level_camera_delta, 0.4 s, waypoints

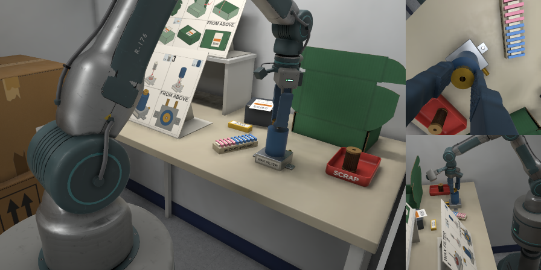R 218 306 812, -1 100 0, 4 0 100, 32. Camera 432, 1 41 91, 100 -3 0

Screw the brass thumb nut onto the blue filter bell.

R512501493499606499495
